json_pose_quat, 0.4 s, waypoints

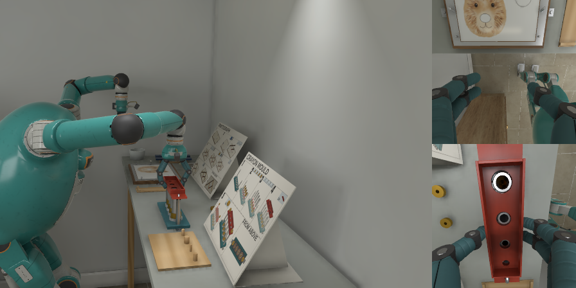R 487 -192 945, -1 0 -100, -100 -6 1, 46, tips 0 -32 145, 12 32 146, -12 32 147. L 303 360 1045, 0 0 -100, 0 -100 0, 70, tips 0 44 146, 12 -43 147, -12 -43 147. Camera 304 -1698 1392, 21 96 -19, 98 -21 4
{"right": {"position": [0.487, -0.192, 0.945], "rotation": [0.001, 0.728, -0.686, -0.004], "gripper": 0.046, "thumb": [0.000, -0.032, 0.145], "index": [0.012, 0.032, 0.146], "middle": [-0.012, 0.032, 0.147]}, "left": {"position": [0.303, 0.360, 1.045], "rotation": [0.002, 1.000, 0.000, 0.002], "gripper": 0.070, "thumb": [0.000, 0.044, 0.146], "index": [0.012, -0.043, 0.147], "middle": [-0.012, -0.043, 0.147]}}

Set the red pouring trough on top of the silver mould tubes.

{"right": {"position": [0.485, -0.191, 0.942], "gripper": 0.031, "thumb": [0.000, -0.010, 0.139], "index": [0.012, 0.015, 0.142], "middle": [-0.012, 0.014, 0.143]}}
